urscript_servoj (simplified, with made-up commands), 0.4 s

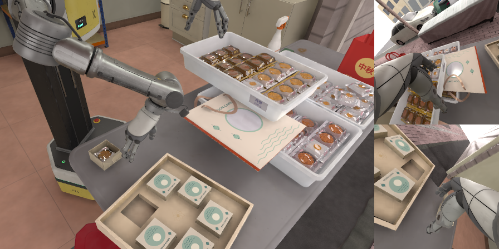R joints 83 68 -104 80 -89 93 -43, 550 -443 113, -15 14 -98, -42 -91 -7, 93, tips 10 -4 134, 26 105 135, 7 106 135, -11 44 71. L joints 111 26 -77 69 -103 82 -112, 665 -120 409, 0 0 -100, -100 0 0, 104, tips 9 10 133, 25 -112 135, 6 -113 135, -11 -113 131. Torso joints 684. Camera 805 -979 754, -14 73 -67, 97 25 7
right: servoj([1.4416, 1.1820, -1.8194, 1.3997, -1.5551, 1.6255, -0.7423])
right: rq_move(26)
right: set_thumb([0.010, -0.004, 0.134])
right: set_index([0.026, 0.105, 0.135])
right: set_middle([0.007, 0.106, 0.135])
right: set_ring([-0.011, 0.044, 0.071])
left: servoj([1.9355, 0.4478, -1.3353, 1.2021, -1.7947, 1.4306, -1.9533])
left: rq_move(0)
left: set_thumb([0.009, 0.010, 0.133])
left: set_index([0.025, -0.112, 0.135])
left: set_middle([0.006, -0.113, 0.135])
left: set_ring([-0.011, -0.113, 0.131])
set_torso([0.684])

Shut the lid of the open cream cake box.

right: servoj([1.4157, 1.1953, -1.8213, 1.4756, -1.5715, 1.5982, -0.6735])
right: rq_move(27)
right: set_thumb([0.010, -0.003, 0.134])
right: set_middle([0.007, 0.105, 0.135])
right: set_ring([-0.011, 0.043, 0.071])
left: servoj([1.9359, 0.4492, -1.3348, 1.2042, -1.7939, 1.4314, -1.9525])
